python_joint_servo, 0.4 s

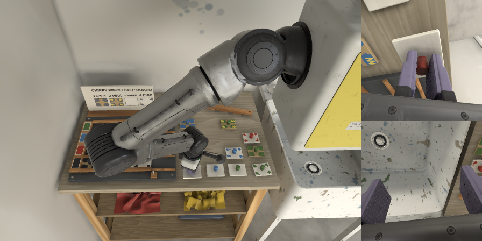R joints -18 23 -20 140 23 -109 22, 221 -185 1028, -2 14 -99, -24 96 14, 94. L joints -31 59 -36 121 20 -61 120, 125 336 888, 0 0 -100, -91 40 0, 16. Torso joints 581. Base. Camera -408 394 1743, 67 -2 -74, -2 -100 0
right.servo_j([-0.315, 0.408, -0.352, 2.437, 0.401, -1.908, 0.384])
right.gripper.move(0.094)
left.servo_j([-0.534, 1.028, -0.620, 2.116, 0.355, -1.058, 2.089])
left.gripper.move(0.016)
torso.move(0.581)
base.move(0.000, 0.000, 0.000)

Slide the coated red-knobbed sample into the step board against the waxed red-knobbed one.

left.servo_j([-0.387, 1.093, -0.588, 1.995, 0.591, -1.016, 1.920])
left.gripper.move(0.000)
